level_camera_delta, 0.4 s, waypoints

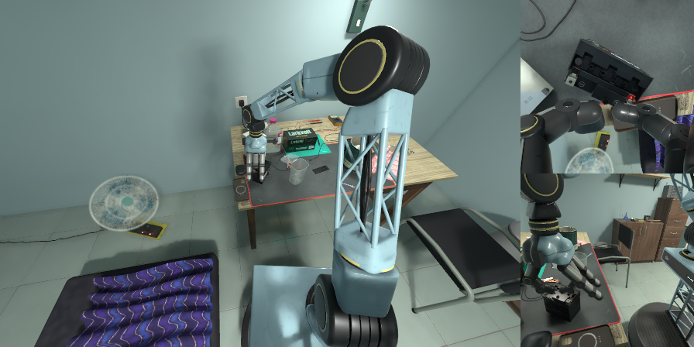R -19 639 648, 0 100 -3, -3 -3 -100, 11, tips 0 -18 158, 30 117 163, 0 16 160, -30 123 159. Base. Head 2 48. Camera 1498, 0 74 67, 100 0 0

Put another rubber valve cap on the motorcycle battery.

R501498500499501508499t500500500i500504496m500500500r500503497 B500500500 E500500
